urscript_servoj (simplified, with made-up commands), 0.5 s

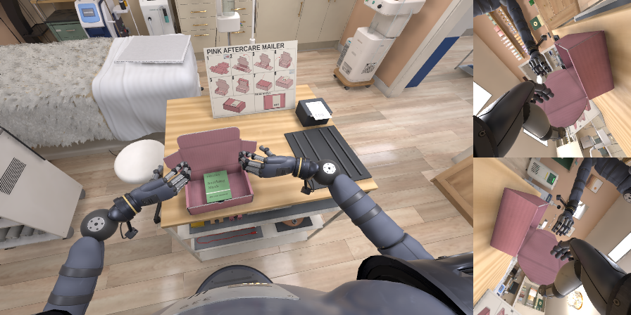R joints -3 37 -16 111 110 -42 -157, 480 -114 1029, 87 47 -15, -46 88 6, 70, tips 15 4 124, 21 90 125, 4 89 125, -12 90 122, -28 92 108. L joints -17 24 -3 122 90 -40 -147, 457 138 1030, 96 -25 -16, 24 97 -6, 70, tips 15 -4 124, 21 -89 126, 4 -90 125, -13 -90 121, -28 -92 108. Torso joints 821. Base. Head -8 54. Camera 121 -11 1523, 58 -8 -81, -14 -99 0
right: servoj([-0.0465, 0.6381, -0.2738, 1.9445, 1.9192, -0.7279, -2.7439])
right: rq_move(69)
right: set_thumb([0.015, 0.004, 0.124])
right: set_index([0.021, 0.090, 0.125])
right: set_middle([0.004, 0.089, 0.125])
right: set_ring([-0.012, 0.090, 0.122])
right: set_little([-0.028, 0.092, 0.108])
left: servoj([-0.3008, 0.4265, -0.0489, 2.1255, 1.5793, -0.6942, -2.5740])
left: rq_move(69)
left: set_thumb([0.015, -0.004, 0.124])
left: set_index([0.021, -0.089, 0.126])
left: set_middle([0.004, -0.090, 0.125])
left: set_ring([-0.013, -0.090, 0.121])
left: set_little([-0.028, -0.092, 0.108])
set_torso([0.821])
set_base([0.000, 0.000, 0.0000])
set_head([-0.1412, 0.9441])

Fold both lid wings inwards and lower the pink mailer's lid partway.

right: servoj([0.0395, 0.6051, -0.3027, 1.8747, 1.8928, -0.7314, -2.7158])
right: rq_move(68)
right: set_index([0.021, 0.089, 0.125])
left: servoj([-0.1975, 0.4321, -0.0656, 2.0399, 1.6026, -0.7254, -2.5703])
left: rq_move(68)
left: set_thumb([0.015, -0.005, 0.124])
left: set_index([0.021, -0.090, 0.126])
left: set_little([-0.028, -0.091, 0.108])
set_base([0.000, 0.000, 0.0001])
